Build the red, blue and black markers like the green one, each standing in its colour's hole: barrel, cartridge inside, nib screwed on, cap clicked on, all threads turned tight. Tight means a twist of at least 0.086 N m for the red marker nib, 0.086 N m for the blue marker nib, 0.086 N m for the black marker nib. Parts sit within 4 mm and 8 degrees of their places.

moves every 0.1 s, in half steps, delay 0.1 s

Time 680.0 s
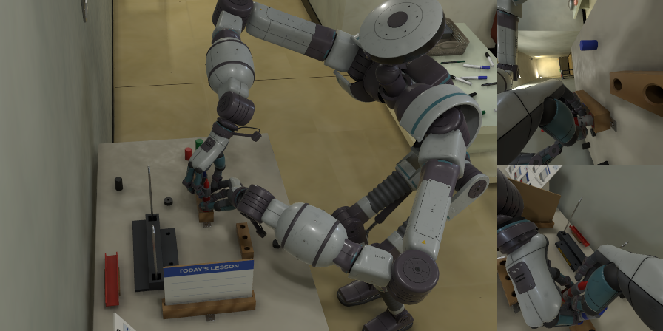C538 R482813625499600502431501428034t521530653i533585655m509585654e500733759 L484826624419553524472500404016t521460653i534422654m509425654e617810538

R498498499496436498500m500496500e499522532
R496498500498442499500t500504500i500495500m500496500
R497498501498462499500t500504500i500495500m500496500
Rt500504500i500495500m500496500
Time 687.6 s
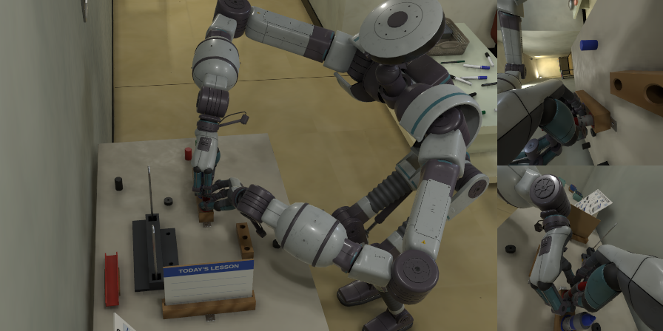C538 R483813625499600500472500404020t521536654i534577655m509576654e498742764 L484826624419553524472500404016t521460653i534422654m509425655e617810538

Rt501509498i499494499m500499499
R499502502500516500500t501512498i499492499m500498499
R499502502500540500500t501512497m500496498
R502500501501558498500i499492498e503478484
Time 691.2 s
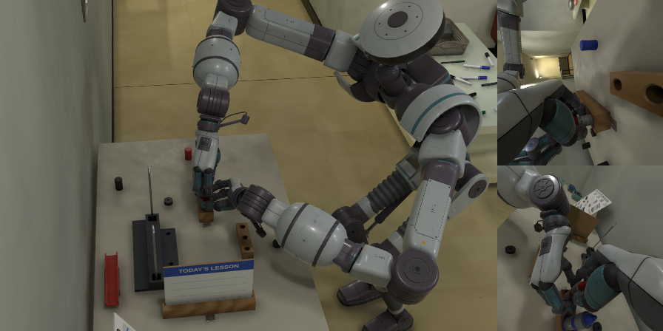C538 R483813626500600500467500406017t521539653i534576655m509576654e499739763 L484826624419553524472500404016t521459652i533422654m509424654e617810538

R502500501500560500500t502512497i498492498m500495498e495510487
R500502500502568501500t502514496i498491497
R500502500502578501500t502515496i498490497m500494498
R501502498502584501500
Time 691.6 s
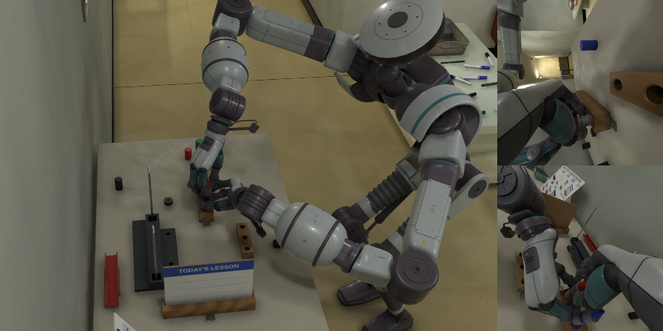C538 R483813626500600500422500437016t521539653i534575655m509575654e498738758 L484826624419553524472500404016t521459652i533422654m509424654e617810538

R501502498502594501500e499472412
R500502500503602499500 Lt502487496m500505499
R500502500503606499500e506478381
R501504498504608500500t502511497i498493498m500496498
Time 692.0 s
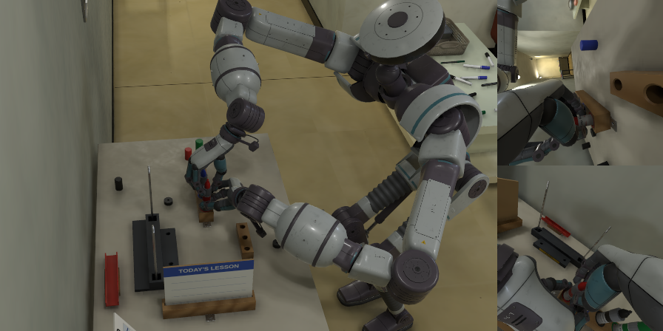C538 R483813626501600498400501506016t521539653i534575655m509575654e499734738 L484826624419553524472500404016t521459652i533422654m509424655e617810538

R501502498504608500500t501503499i500498499m500499499e511496385
R503502499504598500500t500499500i500501500m500501500e522478396
R502502501504558500500
R502502501504510500500i500501500m500501500e510484478
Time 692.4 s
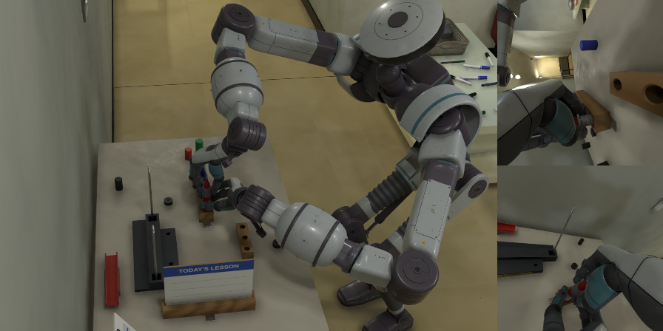C538 R483813625500600498423501564019t521537653i535576655m509576654e502731719 L484826624419553524472500404016t521459652i533422654m509424655e617810538

R499502502503454499500t500499500i500501500m500501500
R500500500502412501500t500497500i500504500m500504500e489498574
R502500501500396500500t500493499i500510499m500508500
R501500503500392500500i499508499
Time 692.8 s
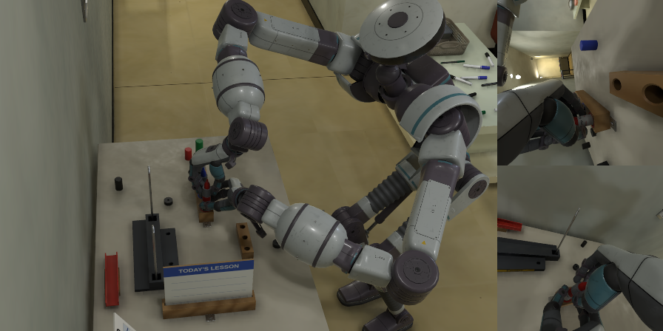C538 R483814625500600501404500528023t521535653i535579655m509579654e500730731 L484826624419553524472500404016t521459652i533422654m509424655e617811538

R501500503497392501500t501497500i499505500
R501500503496394500500
R499498502498404499500e499526598
R497496501498412499500i500499500
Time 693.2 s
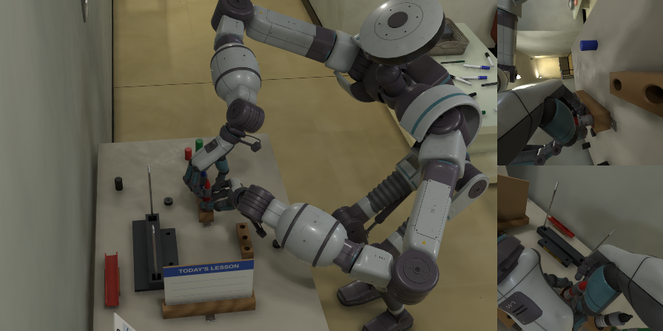C538 R483814626500600502416501445034t521530653i534586655m509585654e499735753 L484826624419553524472500404016t521459652i533422654m509424655e617810538

R500498500496420498500t500504500i500496500m500497500e505514559
R497500501496430498500t500506500i500494500m500496500
R498498499496436498500i500494500m500496500e500520530
R498498499496442498500t500504500i500494500m500496500
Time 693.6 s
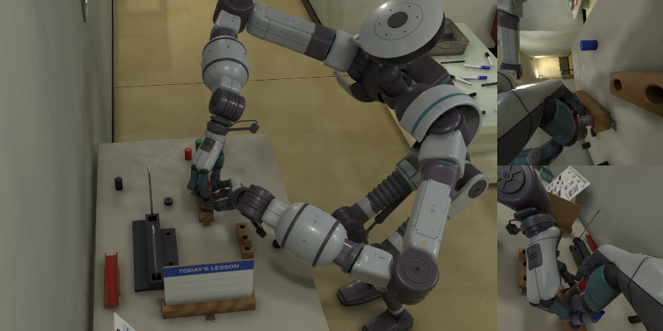C538 R483814626499600501452501412026t522535653i534581655m509582654e499738762 L484826624419553524472500404016t521459652i533422654m509424655e617810538

R498498499498466499500t500504500i500494500m500496500
R498500499498488499500t500504500i500494499m500496500
Rt500499500i500499499m500496500
Rt500503499i499497499m500499500
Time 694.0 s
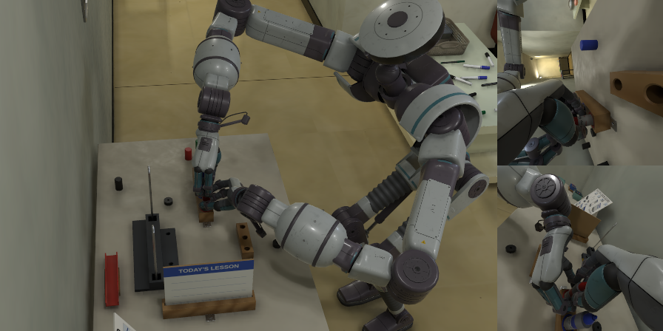C538 R483813625499600500472500404019t522537654i534576655m509578654e499741764 L484826624419553524472500404016t521459652i533422654m509424655e617810538

R499500502500506500500t500509498i499495499m500498499
R499502502501528498500t501515496i499492498m499496498e501496498
R500502500501552498500t501511497i499494498e495514491
R501500498500562500500t502511497i499493498m500494498
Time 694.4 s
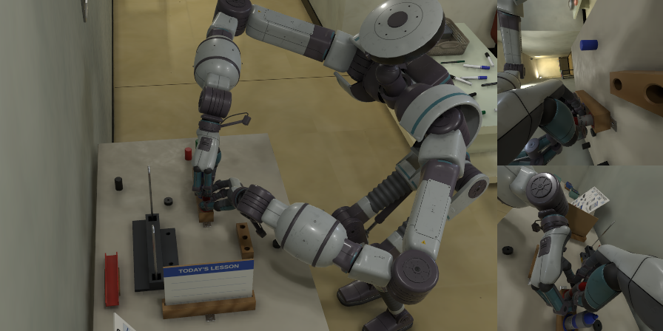C538 R483814626500600500458500409016t521539653i534575655m509578654e499742763 L484826624419553524472500404016t521459652i533422654m509424655e617811538

R501502498500570500500t502512497i498492498
R501502498502578501500t502514496m500493497
R501502498502586501500i498491498
R499502497502596501500
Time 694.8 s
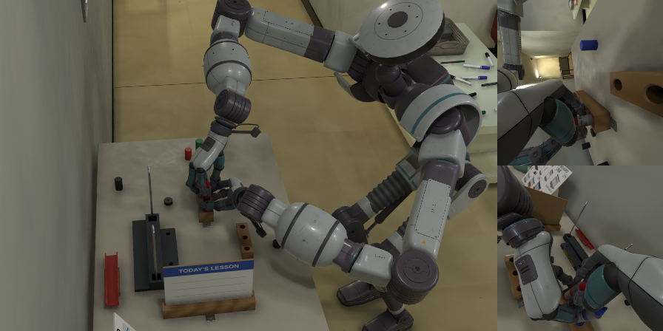C538 R483813625501600500417501444016t521539653i534575655m509577654e498739754 L484826624419553524472500404016t521459652i533422654m509424655e617810538

R498502499502604501500e502474392
R498502499504608500500
R501502498504608500500t501510497i499495498m500496498 Lm499506497
R501504498504606500500t500502500i500499500m500499500e513492386
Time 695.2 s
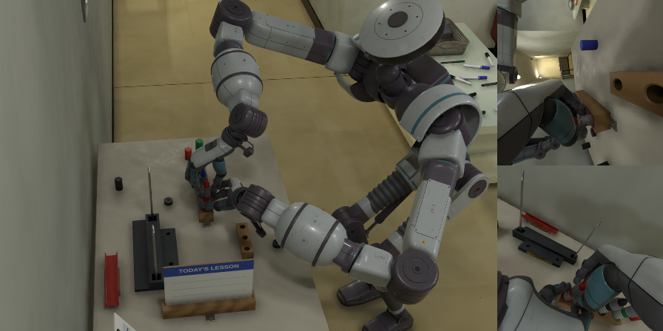C538 R483813625501600498402501518016t521539653i534574655m509577654e498736732 L484826624419553524472500404016t521459652i533422654m509424655e617810538

R500502500504594500500t500499500i500501500m500501500e516490404
R500502500504554500500
R499504502504504500500i500501500m500501500
R500502504503450499500t501500500i500502500m500502500
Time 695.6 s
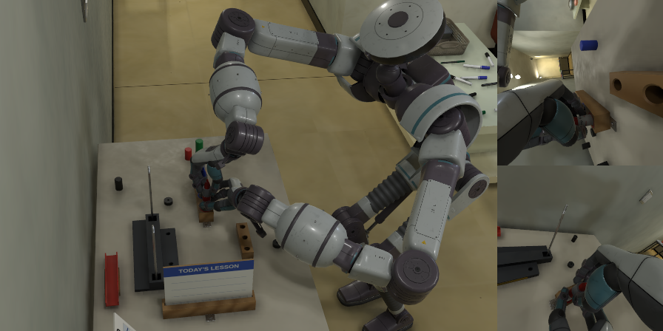C538 R483814625500600499424501565020t521536653i534576655m509578654e500735720 L484826624419553524472500404016t521459652i533422654m509424655e617810538

R501500503502410501500t500497500i500504500m500504500
R501500503500394500500t500493499i500510499m500507500e493490602
R501498503500390500500t500492499
R501496503497390501500t500496500i500505500
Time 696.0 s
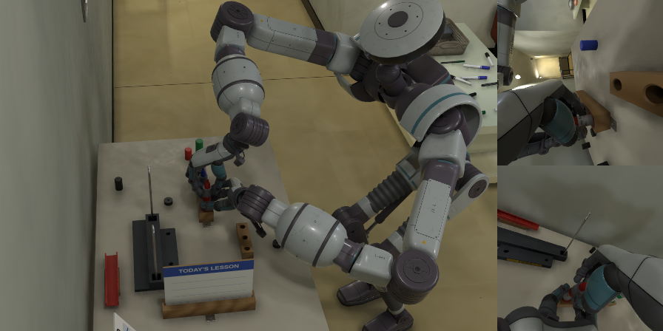C538 R483814625500600501400500497033t521531653i534584654m509584654e499734739 L484826624419553524472500404016t521459652i533422654m509425654e617810538

R501500503497394501500t500500501e498524615
R501500503498404499500
R500496500496412498500i500499499
R500496500496420498500t500504500i500495500m500497501e505514559
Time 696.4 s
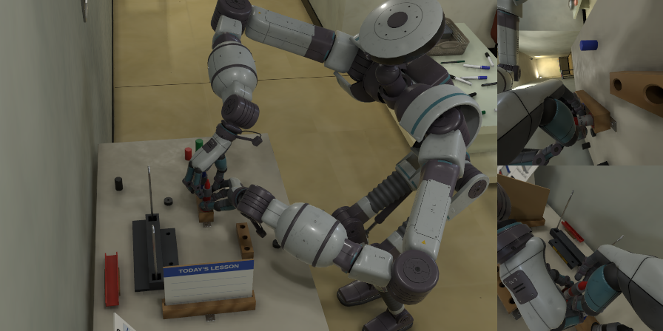C538 R483814626500600502422501437034t521530654i534585655m509585654e498739758 L484826624419553524472500404016t521459652i533422654m508425654e617810538

R497498501496430498500t500506500i500494500m500496501e506504542
R498498499496436498500t500506500m500495500
R498500499498444499500t500505500i500494500m500494500
R498498499497468501500t500505500i500494500m500494500
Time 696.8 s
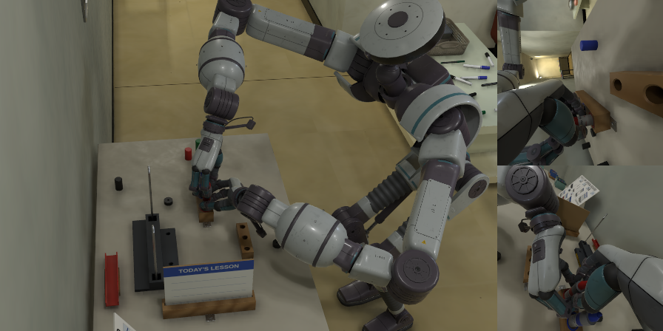C538 R483814626500600501467501406022t522537654i534579655m509580655e499742764 L484826624419553524472500404016t521459652i533422654m508425654e617810538

R498498499498490499500t500505500i500499500m500494500
Rt500500499m500494499
Rt500505498i499495498m500498498
Rt500510497i499492498m500496498
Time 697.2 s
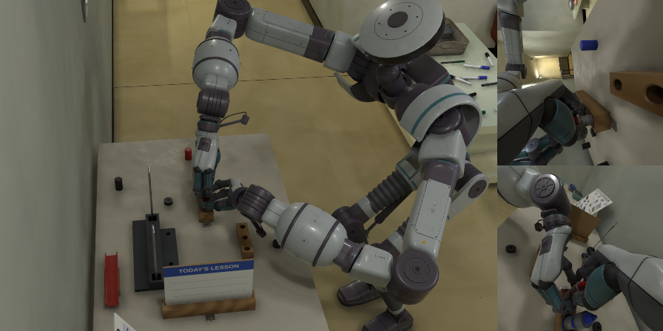C538 R483814626500600500471500404019t522537654i534578655m509576655e498743764 L484826624419553524472500404016t521459652i533422654m508425654e617810538

Rt501513497m499496498
R499500502500518500500m499495498
R502500501500544500500e502484495
R502500501500560500500i498493498
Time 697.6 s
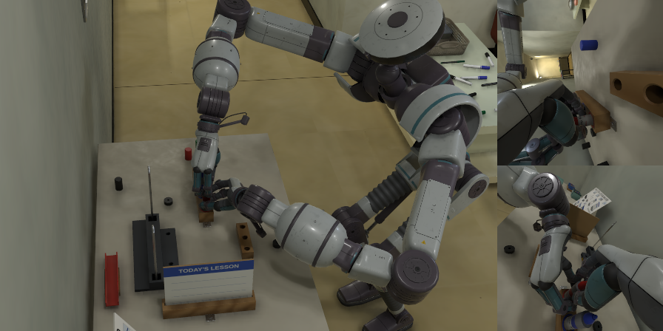C538 R483814626500600500462500407016t521539653i535576655m509576655e499741764 L484826624419553524472500404016t521459652i533422654m508425654e617810538

R502500501500568500500t501513497i498492498m500494498
R502500501502576501500t502514496i498491498
R501500498502582501500t502515495i498491497m500493497e499470436 Lt501487497i499511497m500505498
R501502498502590501500
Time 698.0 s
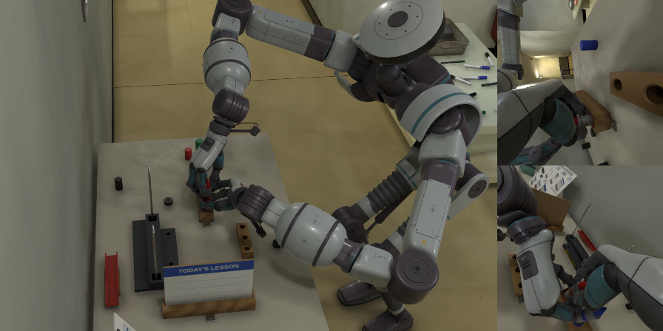C538 R483814626501600500420500440016t521540653i534576655m509576654e499737755 L484826624419553524472500404016t521459652i533422654m509425654e617810538

R503502499502600501500e502468400
R503500499504606500500
R503500499504608500500t501513497i499492498m500495498
R503502499504608500500t501505499i499497499m500498499e510498382
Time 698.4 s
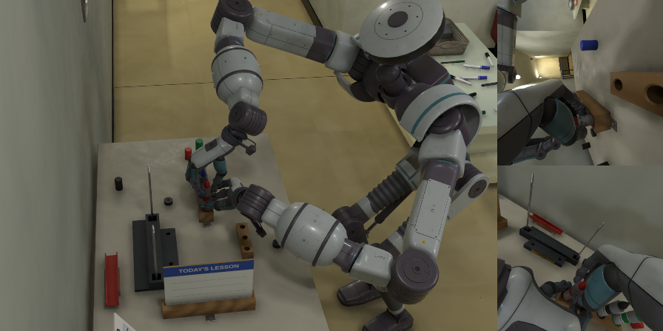C538 R483814626501600498402501520016t521539653i534576655m509575654e499733734 L484826624419553524472500404016t520459653i534422654m509424655e617810538

R501502498504604500500t500499500i500501500m500501500e521480387
R501502498504570500500e523472418
Ri500501500m500501500
R502500501503468499500t501500500i500501500m500501500
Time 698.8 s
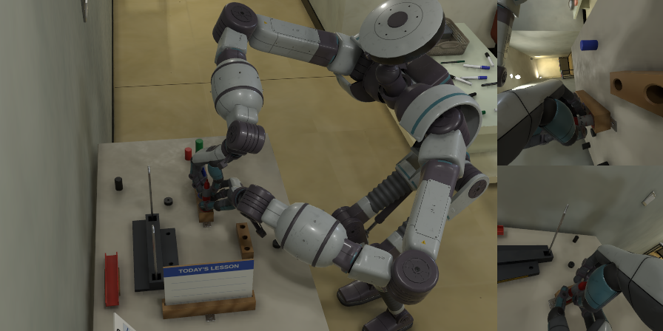C538 R483814625500600499425500566019t521537653i534577655m509577654e502729718 L484826624419553524472500404016t520459653i534422654m509424655e617810538

R499500502503418499500t501499500i500503500m500503500e489498570
R499500502500394500500t500494500i500507500m500506500
R502500501500388500500t500492500m500507500
R502498501498388499500t500494500 Lt503487496
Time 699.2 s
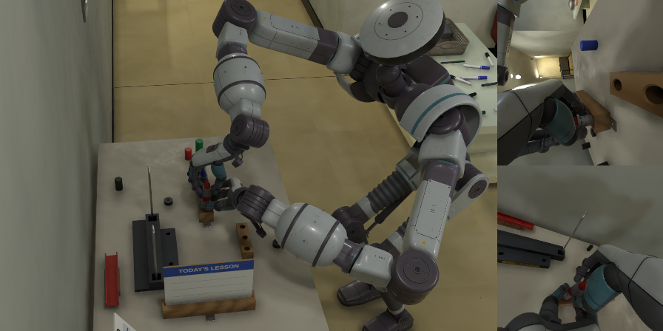C538 R483814625500600501401500513027t521534653i534582655m509581654e500730736 L484826624419553524472500404016t520460653i534422654m509424655e617810538

R502500501498392499500t500502500i499498500m500499500e494526619
R499500502497400501500t500507500i499494500m500495500
R499500502496410500500e504514580
R499500502496422498500t500505500i500494500m500495500
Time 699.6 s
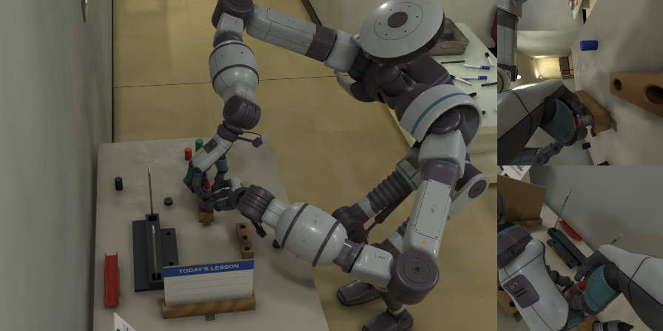C538 R483814625499600502420501440025t522535653i533581655m509581654e500734756 L484826624419553524472500404016t521460653i534422654m509425654e617810538

R500496500496450498500t500505500i500494500m500495500
Ri500499500m500495500
R498500499498496499500t500502499i500497499m500500499
R500500500t500508497i499495498m500498498
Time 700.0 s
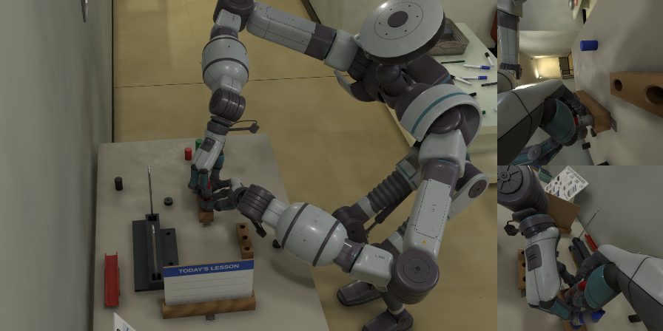C538 R483814626500600500441500419019t522538654i534578655m509577655e500736761 L484826624419553524472500404016t521459653i534422654m509425654e617810538

R500500500500504500500t501512496i499492497m500496497 Lt502485496i498512496m500506498
R500500500500532500500t501516495i499490497m500493497e491524490 Lt503479493i497515495m500508497
R502500501501564498500t501516495m500492497e483546469 Lt503478492m500509496
R501500498501584498500t502520494i498489497m499491497 Lt504477492i498516494m499510496
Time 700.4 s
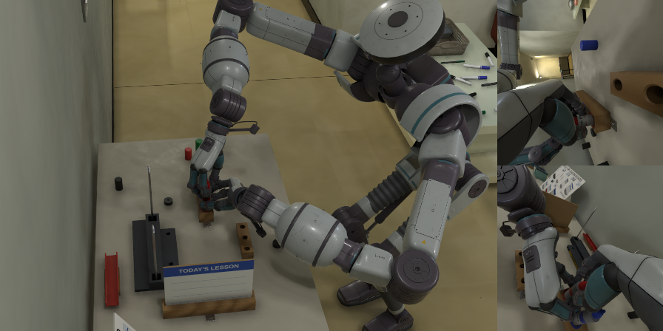C538 R483814626500600500429500430016t521540652i534577655m509577654e498741758 L484826624419553524472500404015t521459653i533422654m509425655e617810538

R499500497500596500500t503522493i497488496m499489496
R502500496502604501500t504523493i497488496
R501500498504610502500t505524492i497487495m500488495e507466379
R501500498504598502500t506524492i498487496e513466386
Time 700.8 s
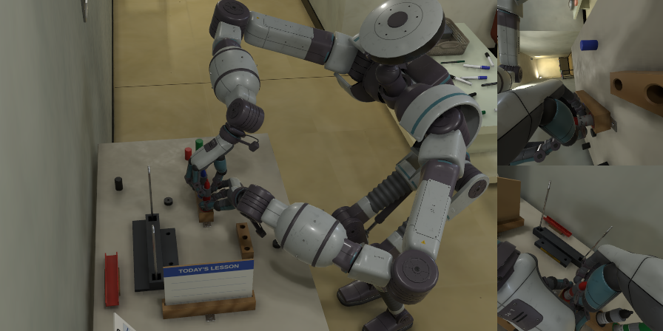C538 R484814625501600499400501495015t519540652i534576654m508576654e497738738 L484826624419553524472500404015t520459653i534423654m509426654e616811538

R500500500504558502500
hold
hold
hold
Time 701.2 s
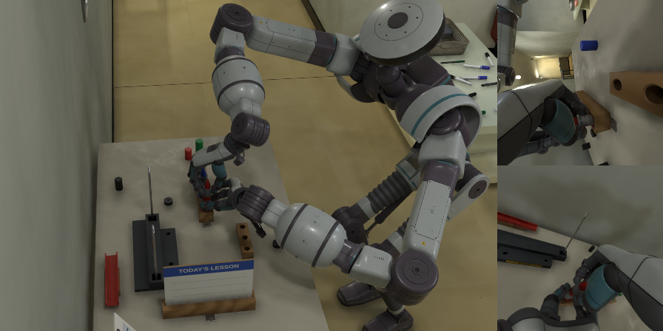C538 R483814626500600499405500530015t518540652i535574654m509577654e499736730 L484826625419553524471500404014t520459653i534423654m509426654e616811538

R501502498503544499500t509524492e507494455
R501502498503580499500e519476417
R501502498503560499500
R500500500502522501500
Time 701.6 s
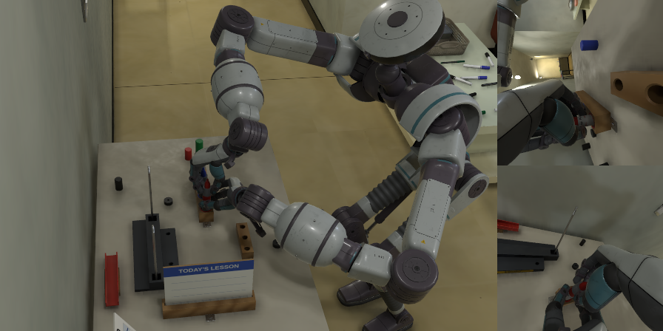C538 R484814625500600500420500560015t518540652i535574654m509577654e501733720 L484826624419553524471501404014t519459653i534423654m508426654e616811538

Rt511524492 Lt506477492i497516495
hold
Rt509519494i497492497m499490496 Lt505482495i497512497m500506498
Rt503506499i499497499m500497499 L502500495t502494499i499504499m500502499
